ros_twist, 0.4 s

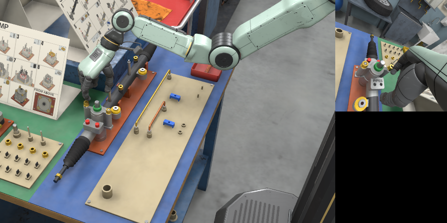R 757 207 1066, 0 0 -100, 58 82 0, 37, tips 19 17 149, 19 94 150, 7 52 89, -14 48 79. Camera 276 1249 2034, 16 -72 -68, -96 -26 5

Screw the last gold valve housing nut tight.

twist: {linear: {x: -0.008, y: 0.058, z: 0.000}, angular: {x: 0.00, y: 0.00, z: 0.00}}
gripper: {position: 0.036}
thumb: {thumb_x: 0.000, thumb_y: 0.000, thumb_z: 0.000}
index: {index_x: 0.000, index_y: 0.008, index_z: 0.000}
middle: {middle_x: 0.000, middle_y: 0.000, middle_z: 0.000}
ring: {ring_x: 0.000, ring_y: 0.000, ring_z: 0.000}
